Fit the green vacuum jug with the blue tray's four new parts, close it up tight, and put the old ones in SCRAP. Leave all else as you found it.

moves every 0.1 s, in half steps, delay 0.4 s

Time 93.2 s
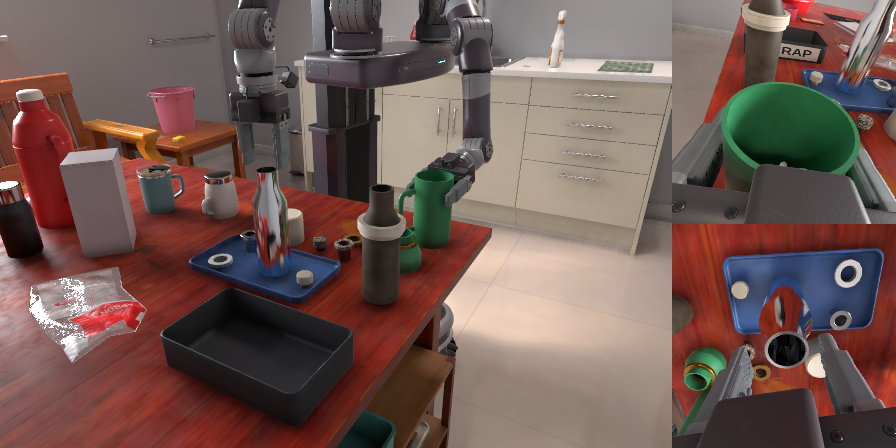C524 R467567471500600500408500540061e487459515 L548596501437521425423500564087e583520572

hold
hold
R501498503500500500476
hold
hold
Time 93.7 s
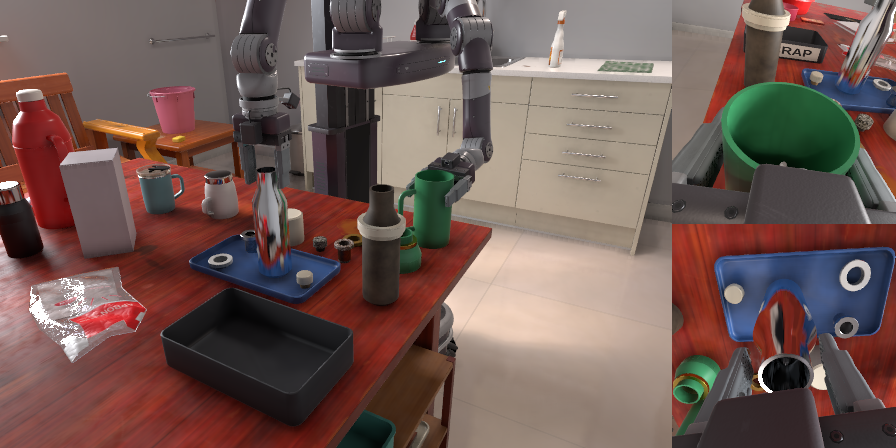C524 R467576471500600500408500540061e485465512 L548596501437521425423500564087e583520572

R499498502499500502495
hold
R501498503500500500494
hold
hold
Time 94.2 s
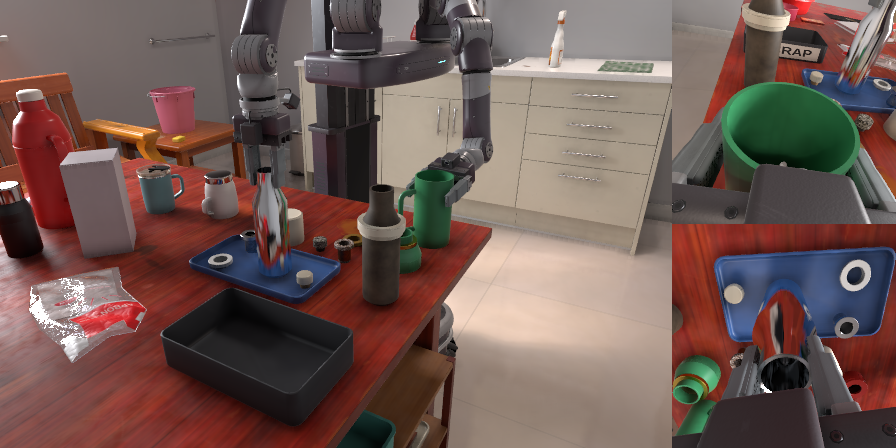C524 R467576471500600500408500540041e486465512 L548596501437521425423500564087e583520572

R500476504
R506454506
R525444513500492500500
R549444522500484500500
R575444534500478500500
R593444542500472500500
R602446547501468498500
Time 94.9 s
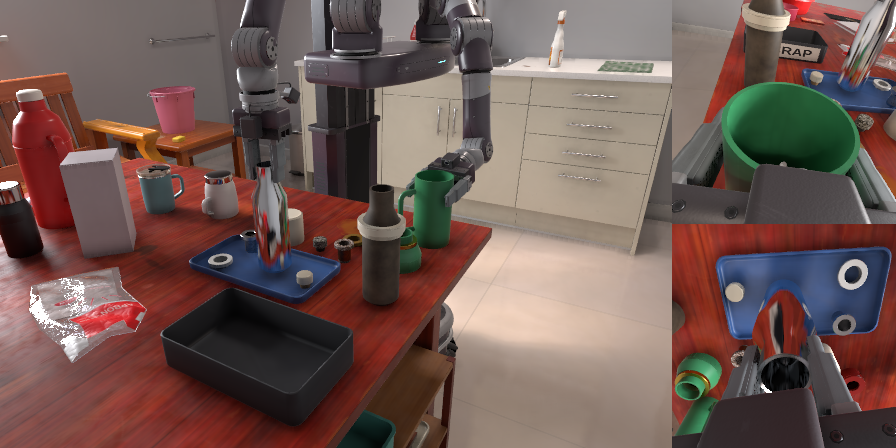C524 R468572471500600500408500540041e487462514 L548596501437521425423500564087e583520572

R604446548501468498500
R602446547501470498500
R603444545501470498500
R603444545501468498500
R604444548501468498500
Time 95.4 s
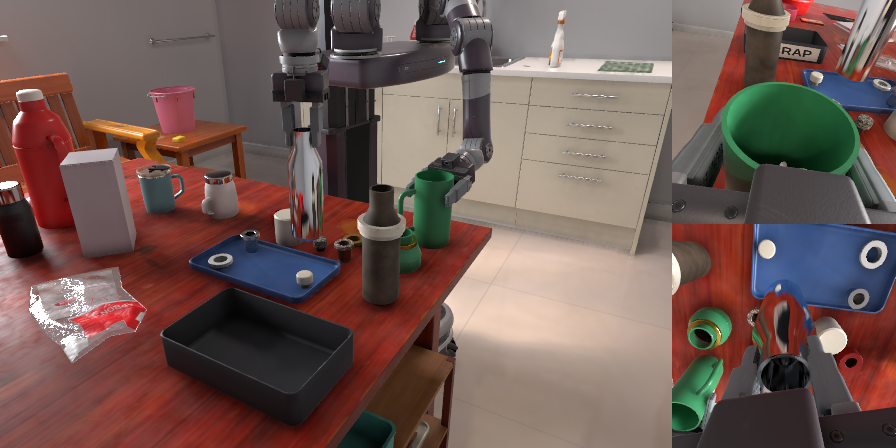C524 R488558480499600499402499520041e500446523 L548596501437521425423500564087e583520572

R604444548500468500500
R605446546500468500500
R606456547501466498500
R606466547501464498500
R599480543501462498500
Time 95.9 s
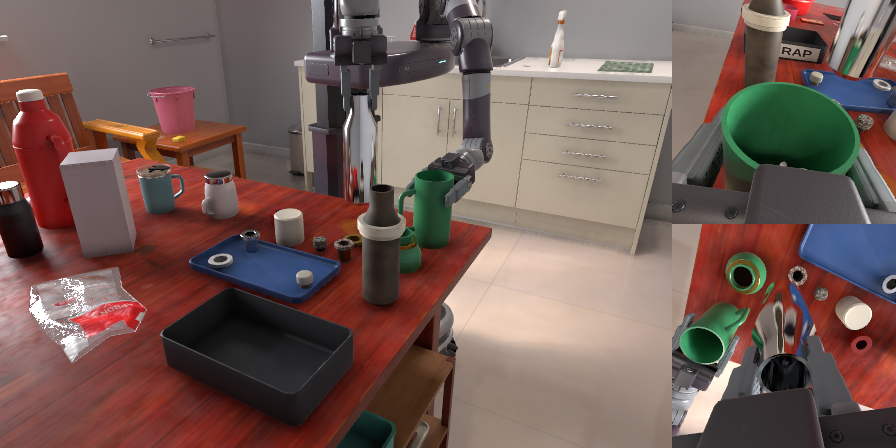C524 R518543492499600499401499489041e517432541 L548596501437521425423500564087e583520572

R590492540501464498500
R568500530501474498500
R546502521501482498500
R523500513501490498500
hold
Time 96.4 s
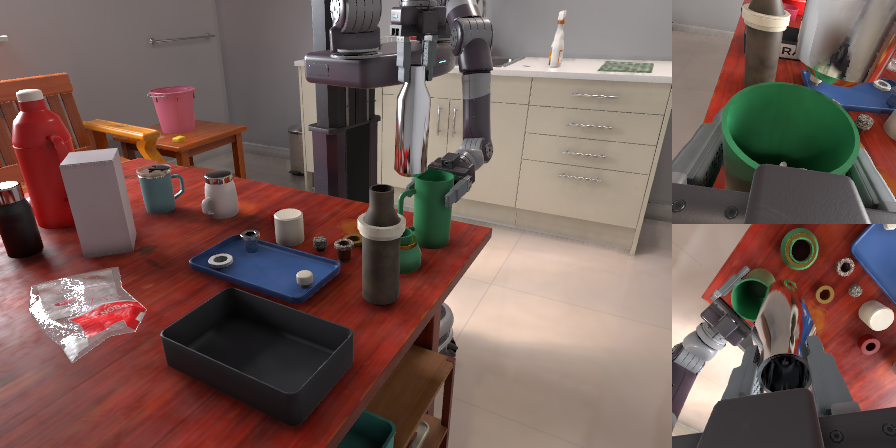C524 R543534503499600499408499461041e524429550 L548596501437521425423500564087e583520572

hold
R501496503
R501498503
R502506501
R502514501
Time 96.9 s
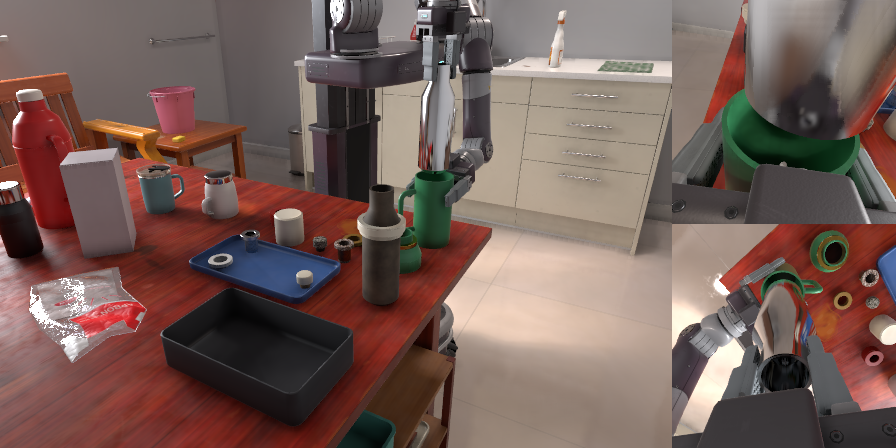C524 R554535507500600500415500448041e528430551 L548596501437521425423500564087e583520572

R502518501
R501522503
R500530504
R498542504
R499560502
R501572503
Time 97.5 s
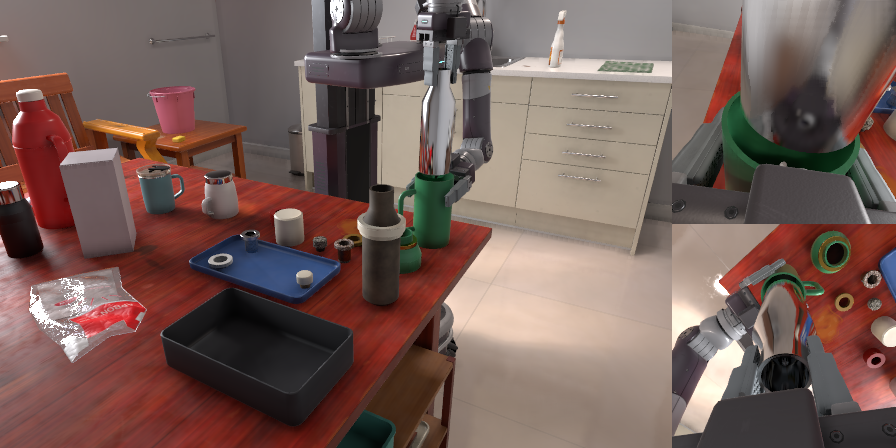C524 R554538507500600500415500448041e529431549 L548596501437521425423500564087e583520572

R500578504
R498580504
R498576504
R500568504
R500552504
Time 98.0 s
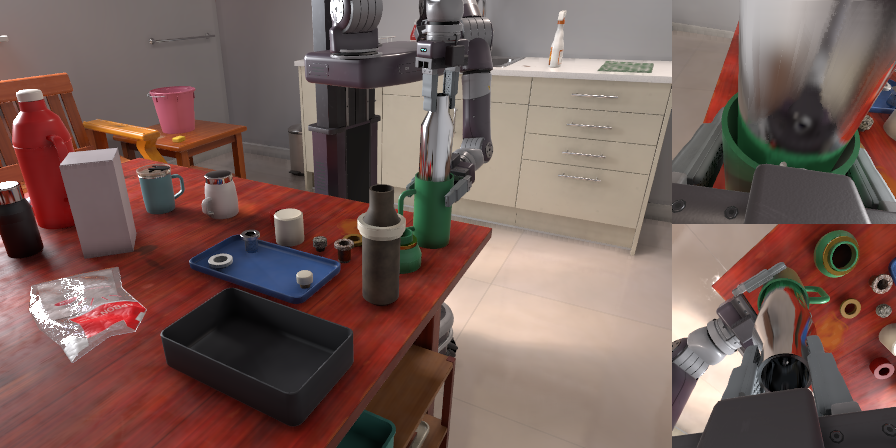C524 R554554506500600500415500448041e536439538 L548596501437521425423500564087e583520572

R498536504
R498524504
R501514503
R501504503
hold
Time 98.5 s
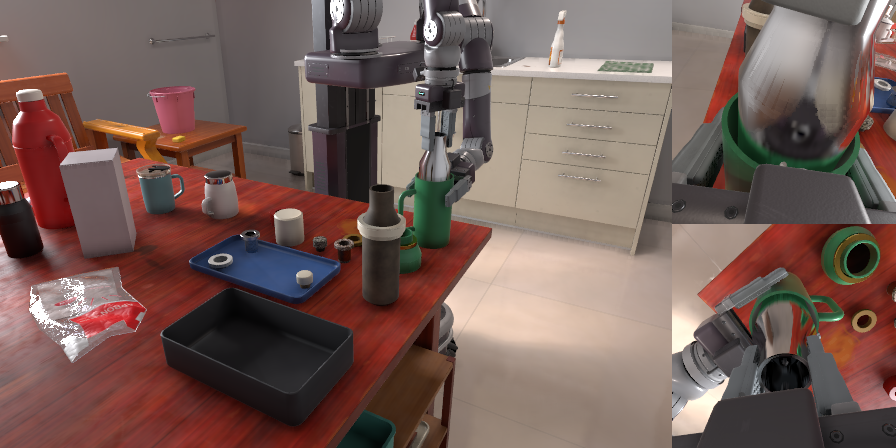C524 R554572507500600500415500448041e541449529 L548596501437521425423500564087e583520572

hold
R499498502500500500520
hold
hold
hold
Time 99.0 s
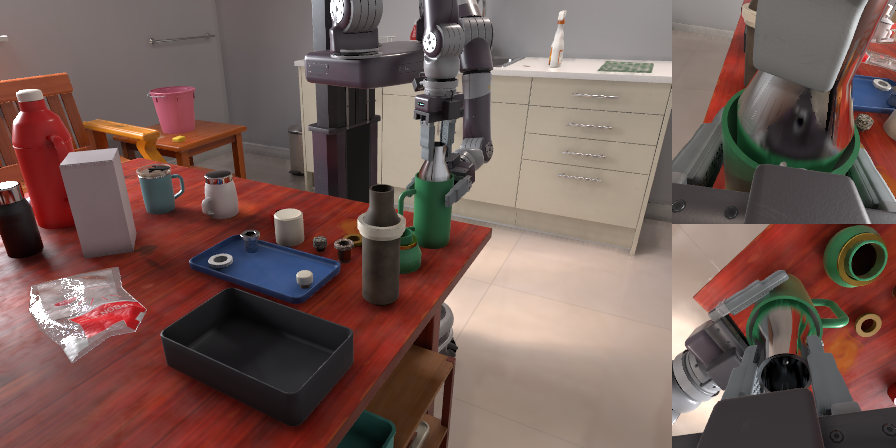C524 R554576507500600500415500448041e542452527 L548596501437521425423500564087e583520572

hold
hold
R500486504
R500464504
R498446499500500500533
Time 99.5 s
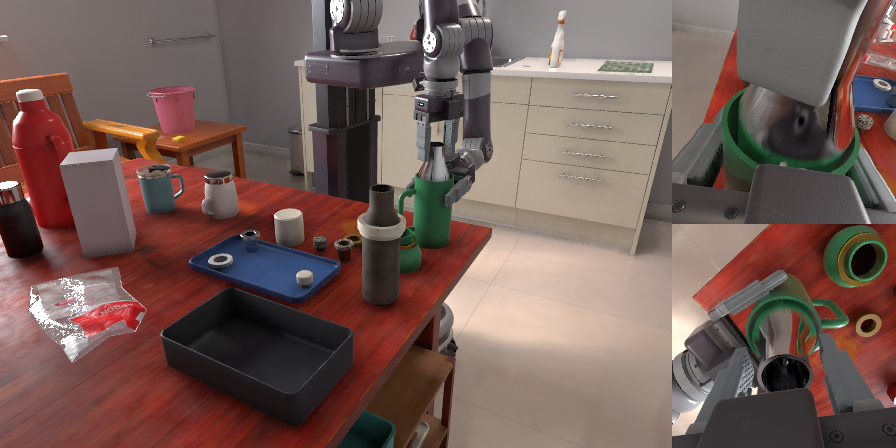C524 R554576506500600500415500448061e542453527 L548596501437521425423500564087e583520572

R495438493
R483448472500504500500
R467472443500510500500
R454494418500514500500
R444506398499516502500
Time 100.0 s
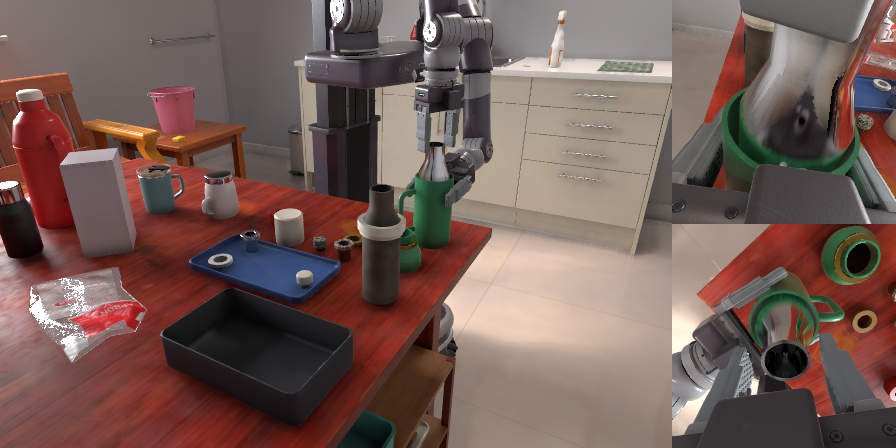C524 R554569506500600500415500448076e540448530 L548596501437521425423500564087e583520572

R439510391499518502500
R437510390499518502500
R437510390499516502500
R437512390497516501500
R440512394497518501500
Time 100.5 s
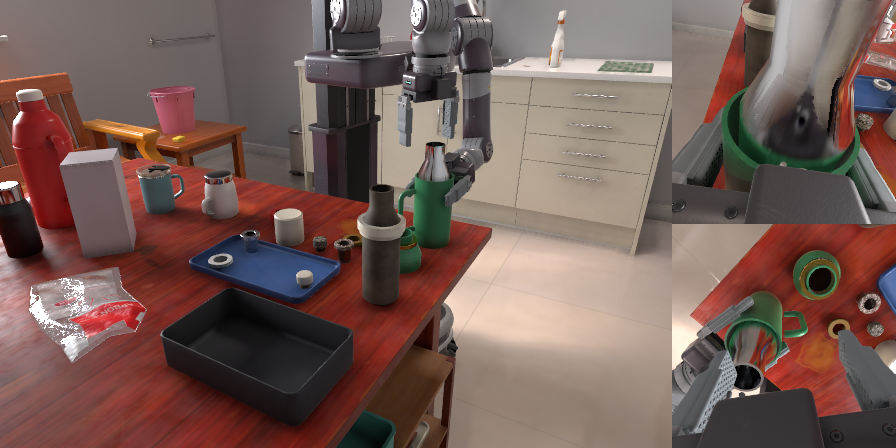C524 R545563489500600500410500456094e532447525 L548596501437521425423500564087e583520572

R446510404497516501500
R455508420497512501500
R467506443497508501500
R481502469497506501500
R492500489
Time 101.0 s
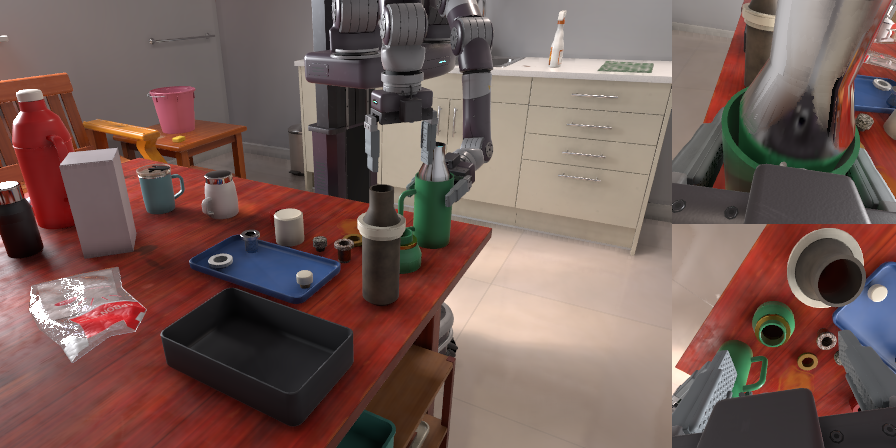C524 R528566460500600501405501470094e522460510 L548596501437521425423500564087e583520572

hold
hold
hold
R499514502
R499532502
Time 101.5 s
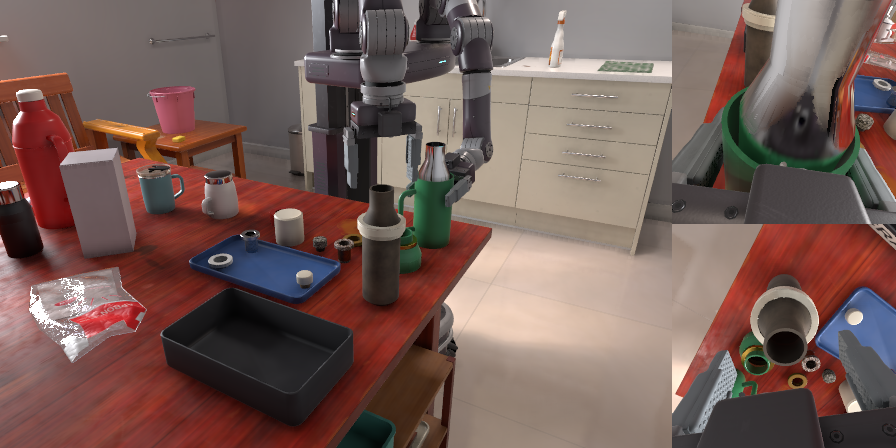C524 R520568447500600500403500477094e517469503 L548596501437521425423500564087e583520572

R500550504
R500558504
R500562504
R498556504
R498542504
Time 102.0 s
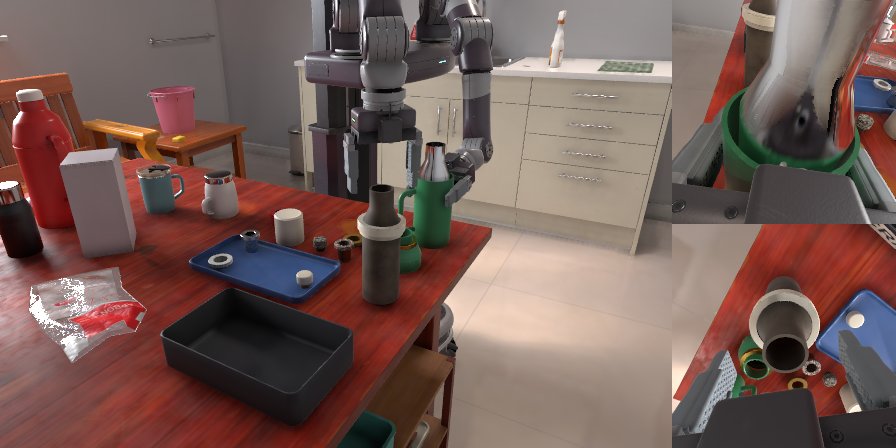C524 R520571447500600500403500477094e517471502 L548596501437521425423500564087e583520572

R500528504
R501512503
hold
hold
R501496503499500502485
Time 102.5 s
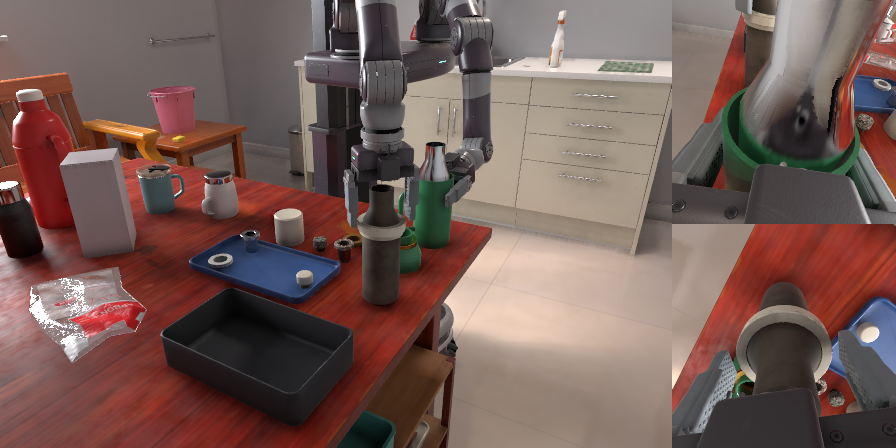C524 R520587447500600500403500477094e517483499 L548596501437521425423500564087e583520572

hold
R499498502500500500500
hold
R498498504500500500495
hold
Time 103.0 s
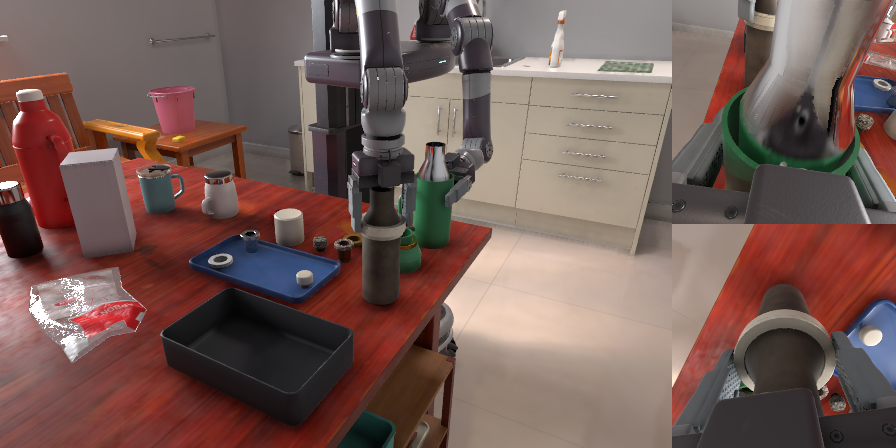C524 R520588447499600500403499477082e518484499 L548596501437521425423500564087e583520572

hold
hold
R501476503
R501452503
R501436503
R500430504
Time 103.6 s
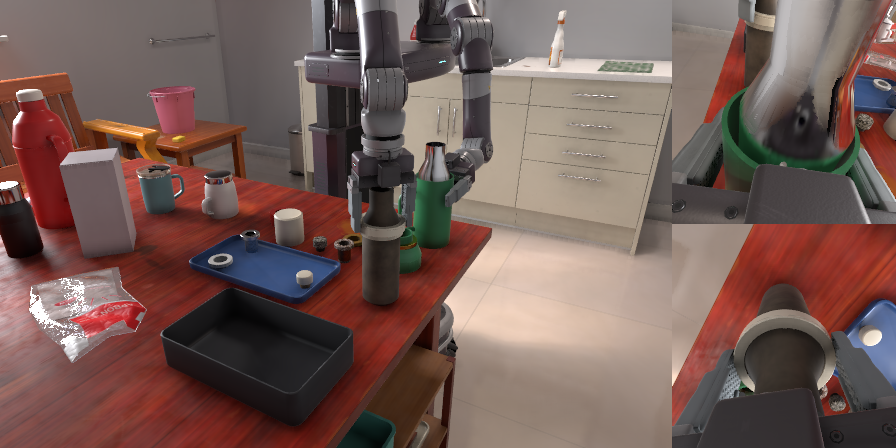C524 R520588447500600500403499477082e518484499 L548596501437521425423500564087e583520572

R501428503
R501428503
R504434509500498500500
R506440517500492500500
R513458530503474499500
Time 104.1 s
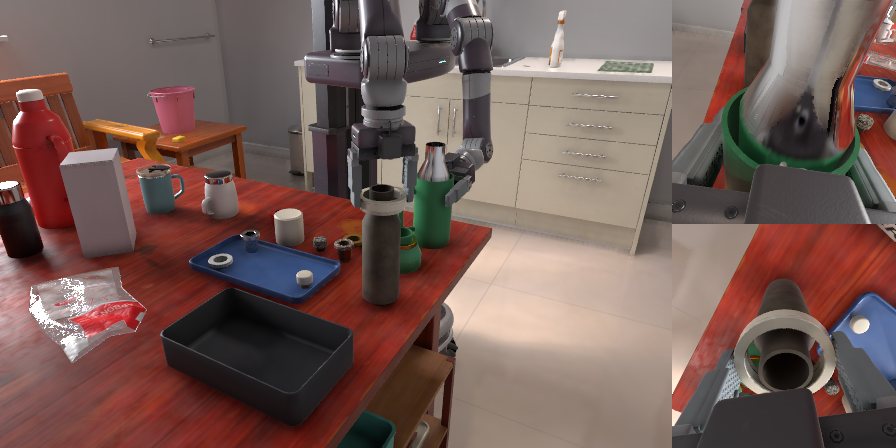C524 R520575447500600499403499477082e518475501 L548596501437521425423500564087e583520572

R521476541503454499500
R531490560500436500500
R540494577500424500500
R548494590500412500500
R553494600503402499500
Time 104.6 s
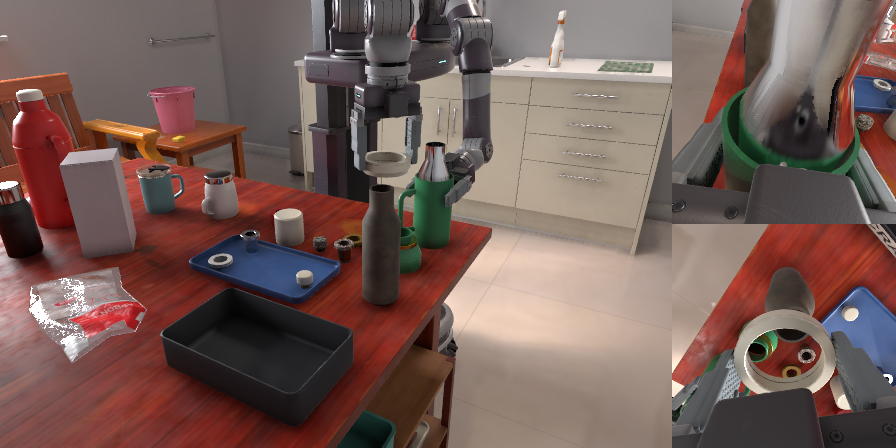C524 R523560452500600500409500460082e519461508 L548596501437521425423500564087e583520572

R553494602503398499500
R554494605503396499500
R554494605502396501500
R555496603502396501500
R552496597503404499500
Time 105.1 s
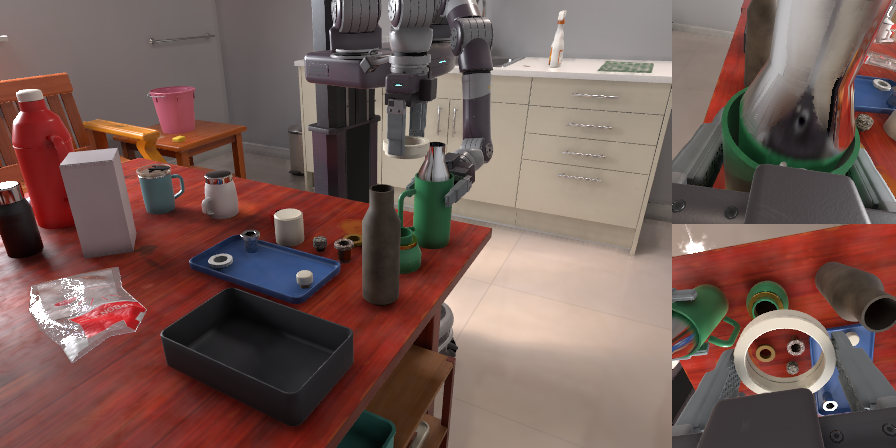C524 R534559473500600499459499409082e525451518 L548596501437521425423500564087e583520572

R546500587503414499500
R536516568501432498500
R525536550501450498500
R514560528501474498500
R505578512
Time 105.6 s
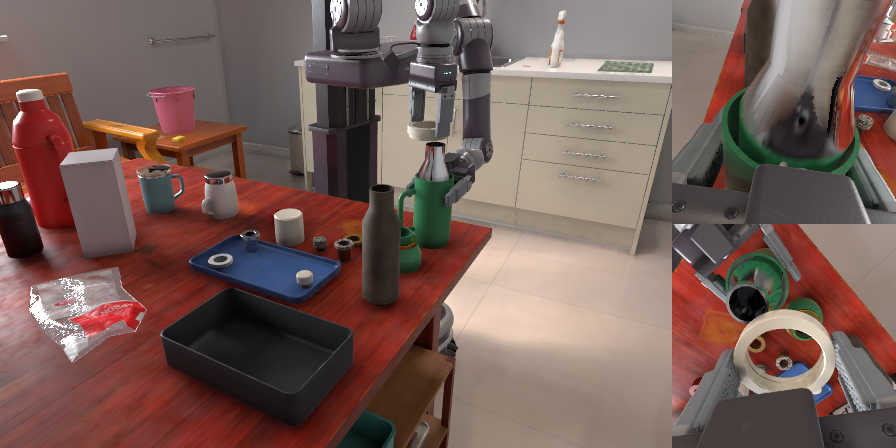C524 R549559498499600499547500412082e533443532 L548596501437521425423500564086e583520572

R501570503
R499548502
R499522502500500500500
hold
hold
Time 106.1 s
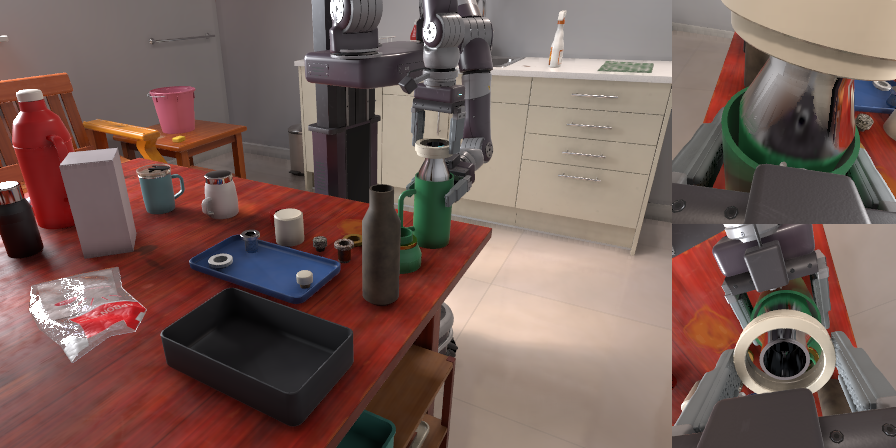C524 R553573507499600500572500430082e540449530 L548596501437521425423500564086e583520572

R501508503502500496500
R504516502507500492500e500516475 Le501500498
R506518501508500490500
R506516501507500492500
R501512503
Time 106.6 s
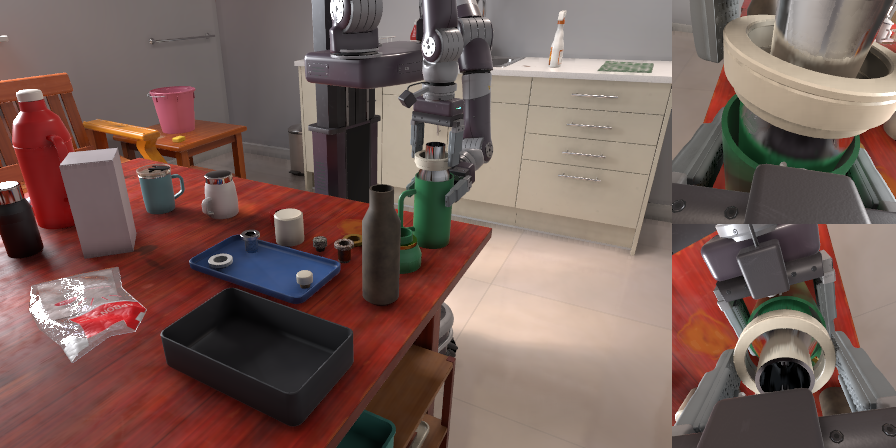C524 R554578507500600500572500430082e542454527 L548596501437521425423500564086e583520572

R498508504
R497506501
R498504499
R498504499
R497504501496500503500
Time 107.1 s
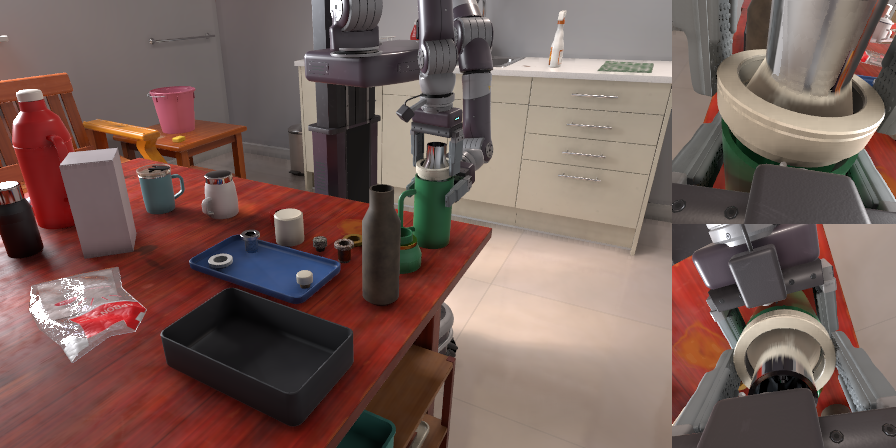C524 R554583507506600505572500430082e542459522 L548596501437521425423500564086e583520572

R497504501493500505500
R501502503492500507500
R503504504494500506500
R503504504495500504500
hold
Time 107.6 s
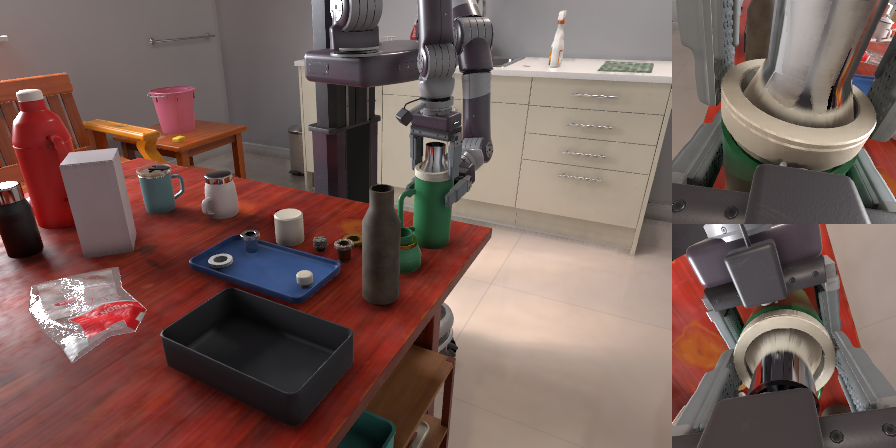C524 R554584506504600504572500431082e542460521 L548596501437521425423500564086e583520572

R501500503
hold
hold
R501500503498500499512
hold
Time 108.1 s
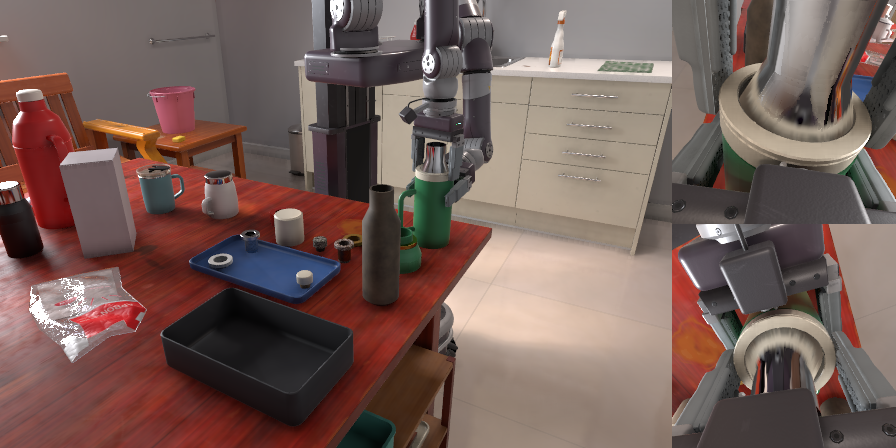C524 R554585506500600500572500431082e546460521 L548596501437521425423500564086e583520572

hold
hold
hold
hold
R499484502
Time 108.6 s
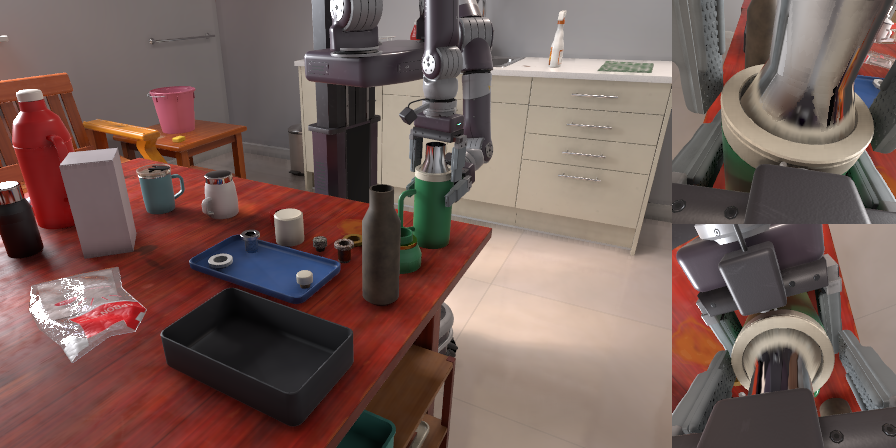C524 R554586506500600500572500431094e546461521 L548596501437521425423500564086e583520572

R499462502
R496440500500504500475
R491428495500508500500
R477428476502520501500
R456434446502538501500
R442476432500548500500
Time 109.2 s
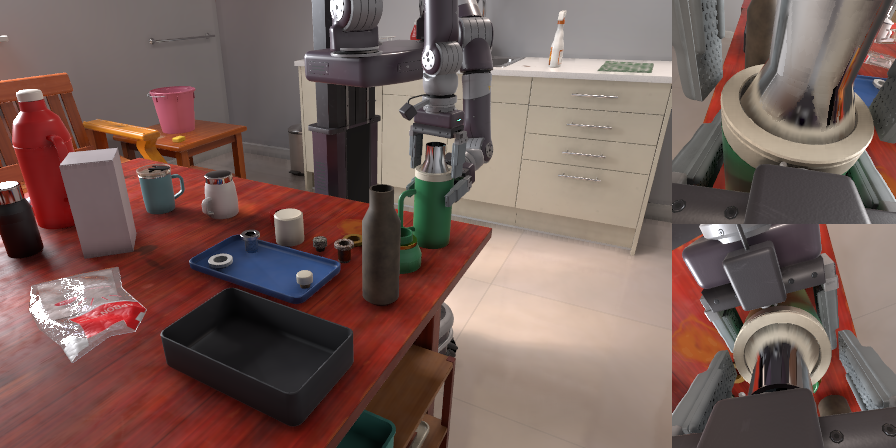C524 R554582506501600499572499431094e545457523 L548596501437521425423500564086e583520572

R442540432499546502500
R446588436501542503500
R449606440499540502500
R456604451497534501500
R466598466497524501500
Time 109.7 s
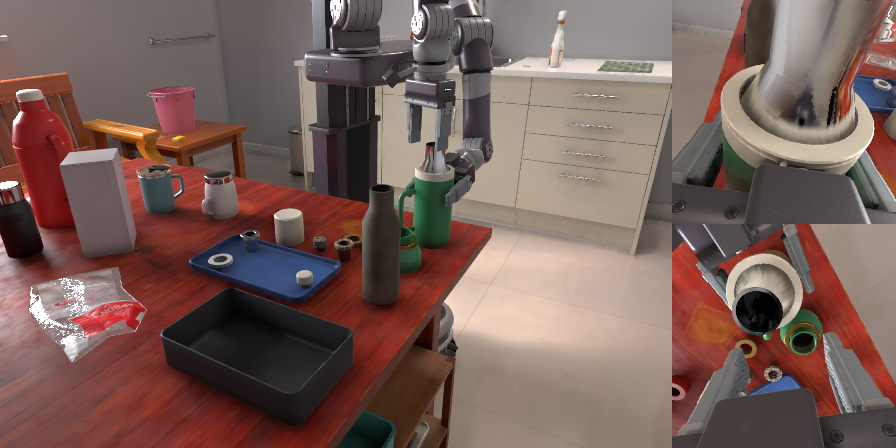C524 R546567497501600500553499415069e534447525 L548596501437521425423500564086e583520572

R481582480497514501500
R492564493
R499540502
R500516504
hold
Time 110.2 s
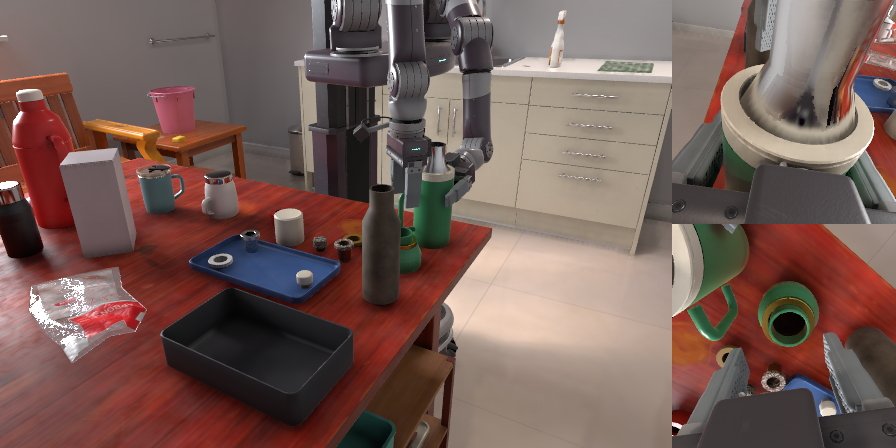C524 R534593482500600500523500403069e528470507 L548596501438521425423500564086e583520572

R499498502
R499498502500500500500
hold
hold
R499518502
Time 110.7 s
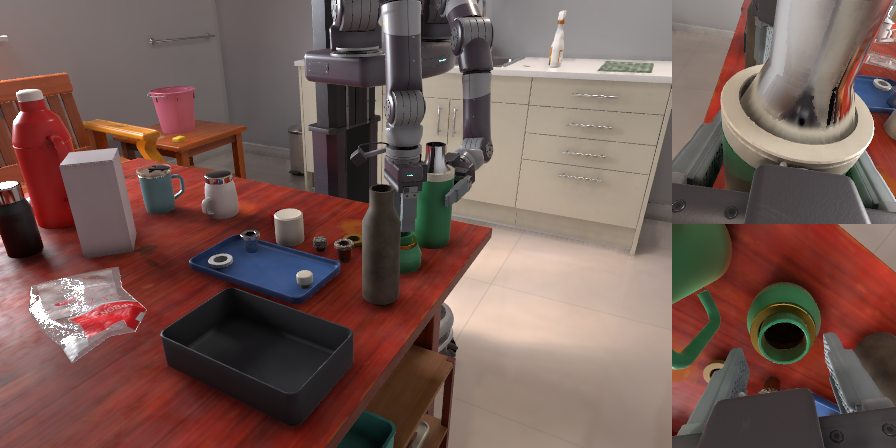C524 R533602481500600499521499402069e528479504 L548596501437521425423500564086e583520572

R499536502
R501538503
R501530503
R501516503500500500500
hold
hold
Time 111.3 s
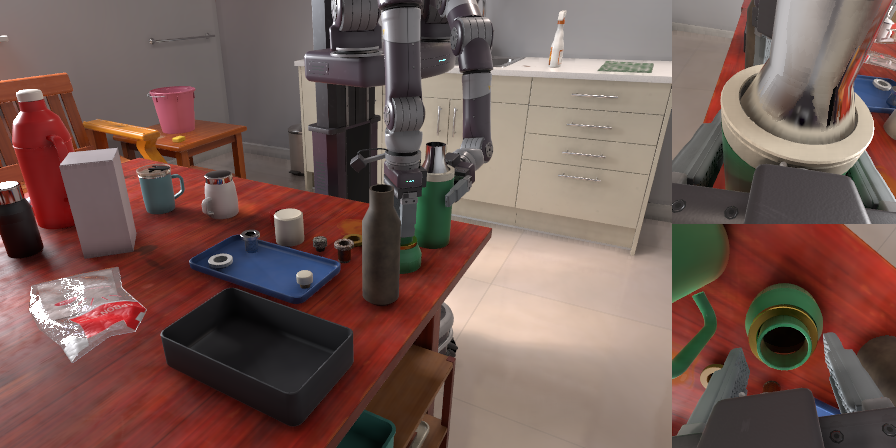C524 R533606481500600500521500402069e528483503 L548596501437521425423500564086e583520572

R498498504500500500472
hold
hold
hold
hold
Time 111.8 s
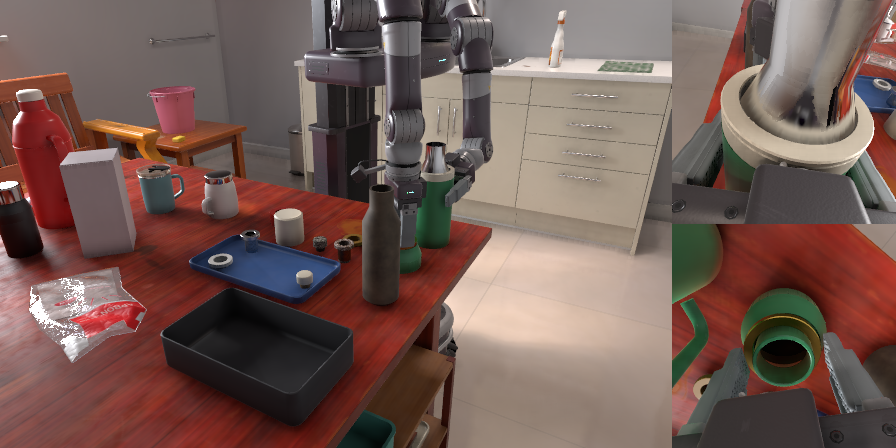C524 R533611481500600500521500402069e529487502 L548596501437521425423500564086e583520572

hold
R501476503
R501452503
R503428504500494500500
R504412509500488500500
R508394514500482500500
R512380516500476500500
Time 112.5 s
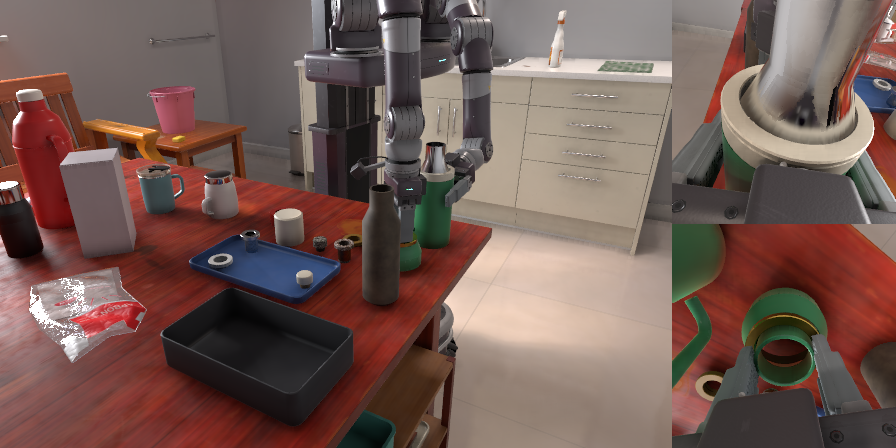C524 R533606481500600500521500402050e529482503 L548596501437521425423500564086e583520572

R514372519502472501500
R515370522503466499500
R518372526503460499500
R520378527502454501500
R526402532502446501500
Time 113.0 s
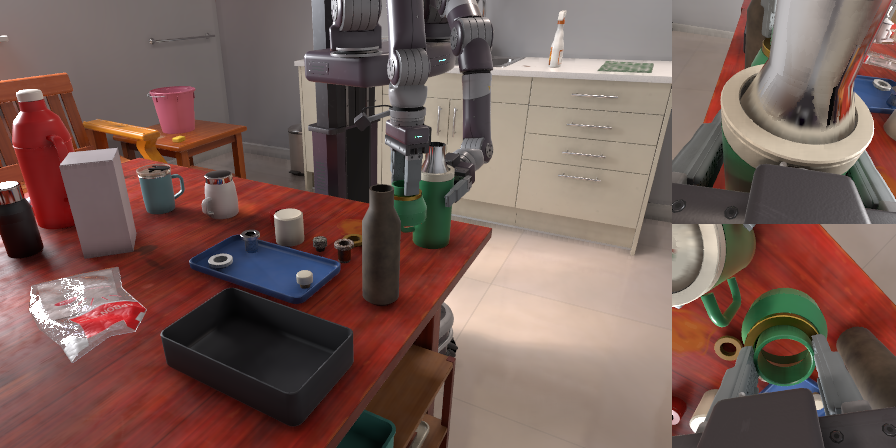C524 R535581483500600499535499406050e528463511 L548596501437521425423501564086e583520572

R529430539501436498500
R535464544501422498500
R540486552502410501500
R540498552502410501500
R536500547501416498500
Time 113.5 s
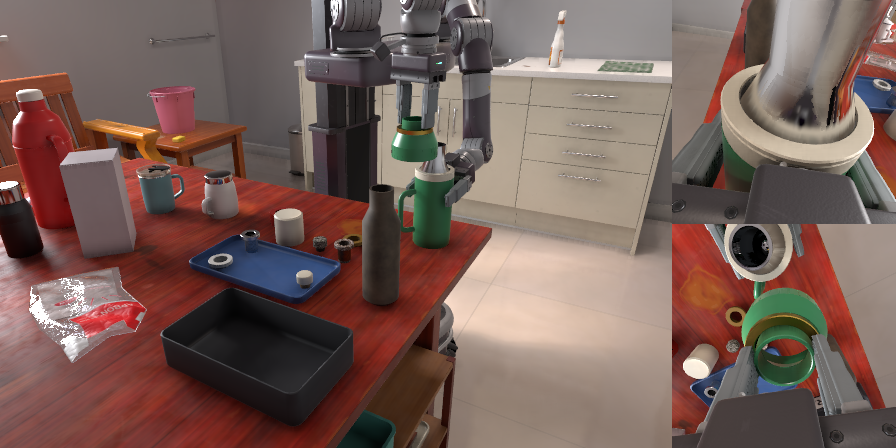C524 R541552490500600499570500429050e528440530 L548596501437521425423501564086e583520572

R530502541501430498500
R525502534501444498500
R517500523501460498500
R512500516501474498500
R506498510500486500500
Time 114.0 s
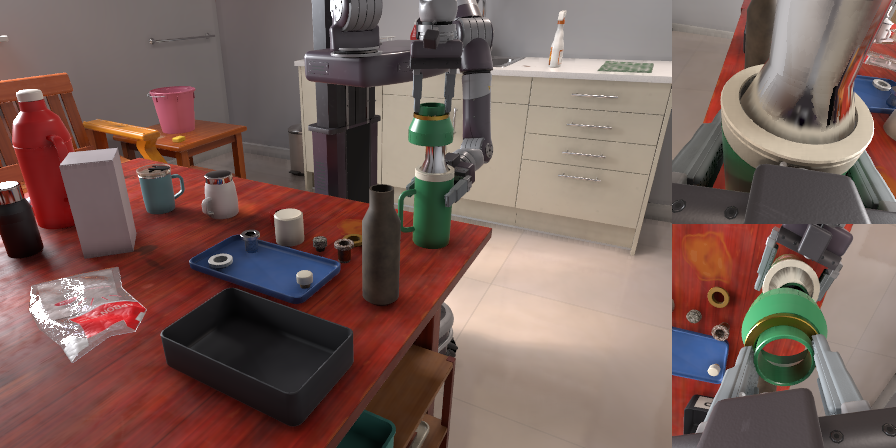C524 R550549502500600500600500498050e531436539 L548596501437521425423501564086e583520572

R502498505
hold
hold
R501514503e500516500
R500532504
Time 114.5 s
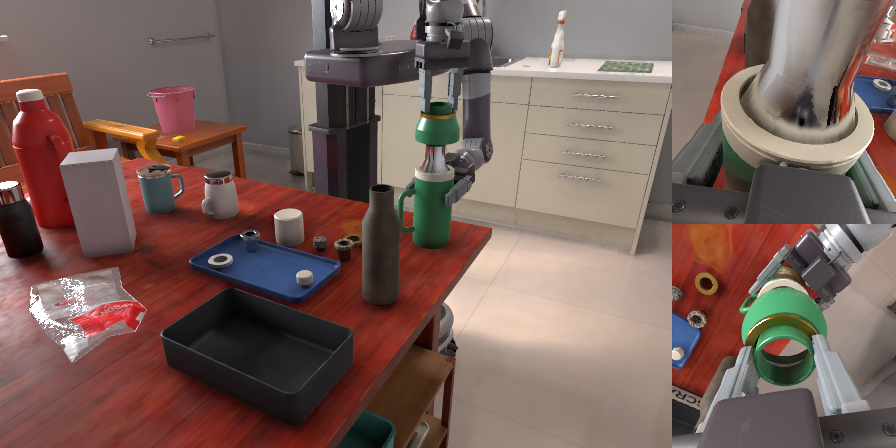C524 R554550507500600500597500525050e534436541 L548596501437521425423500564086e583520572

R500546504
R499554502
R499552502
R498542504
R500530504
R501520503
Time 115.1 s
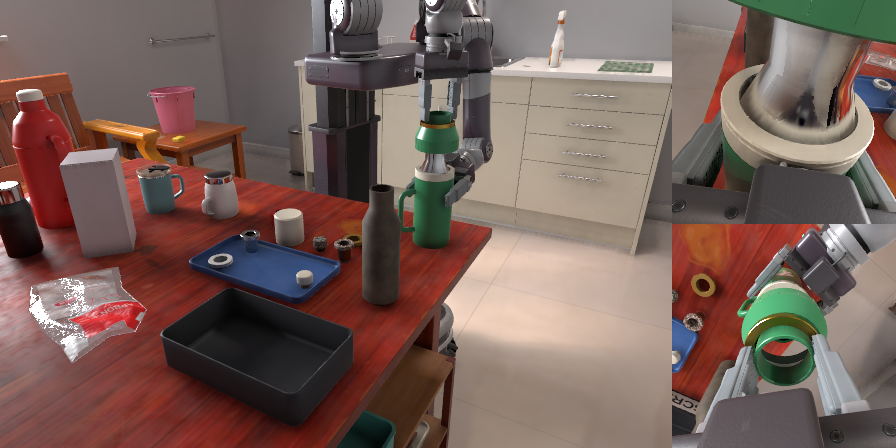C524 R554558507500600500597500525050e536442536 L548596501437521425423500564086e583520571

R501516503
R501514503
R499514502
R499514502
R500508504
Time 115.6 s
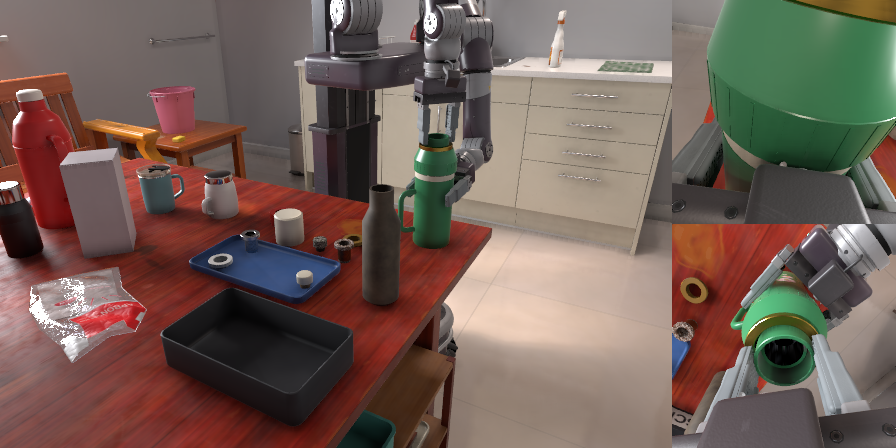C524 R554568507500600500597500525050e539447532 L548596501437521425423500564086e583520571

hold
R501500503
hold
R499500502501504498500
R499500502500524500500
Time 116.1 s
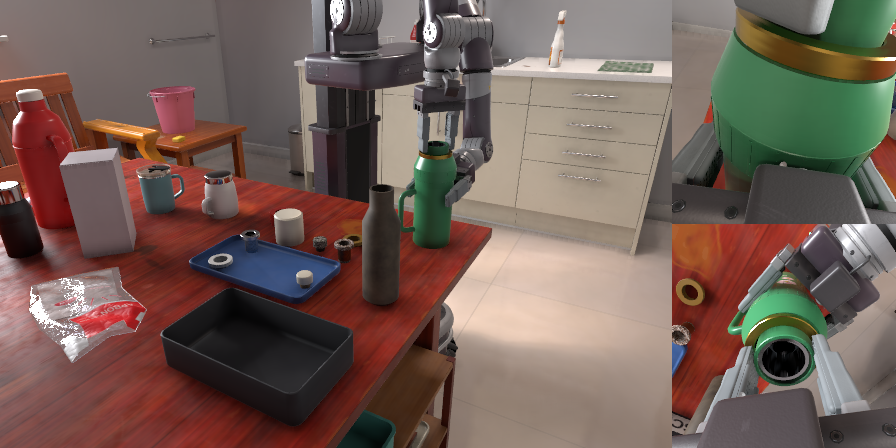C524 R554571507500600500597500525050e540449530 L548596501438521425423500564086e583520571

R501500503498548499500
R501500503498580499500
R500500500500606500500
R500500500500618500500
R499500502498620499500
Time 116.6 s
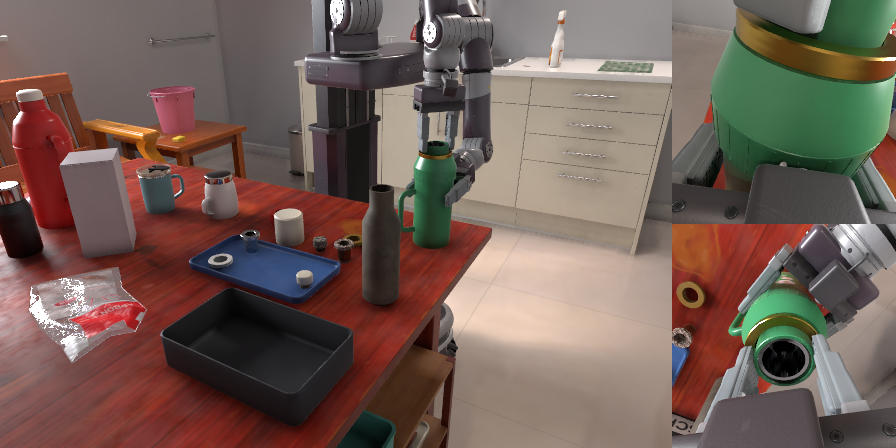C524 R554571507500600500598500518050e540449530 L548596501437521425423501564086e583520571

R501500503497622501500
R499500502499622502500
R500500500499620502500
R499500502499620502500
R499500502499620502500
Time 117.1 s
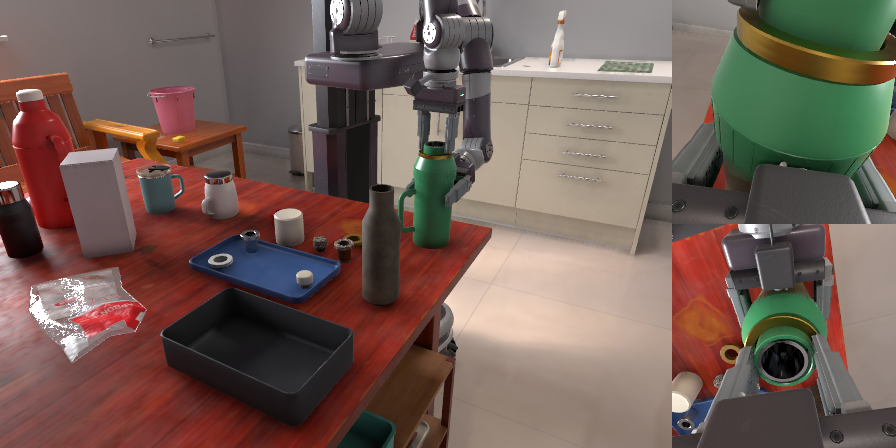C524 R554571507500600500574500433050e540450530 L548596501437521425423501564086e583520571

R499500502499620502500
R499500502499620502500
R498500504499620502500
R498500504499622502500
R499498502499620502500
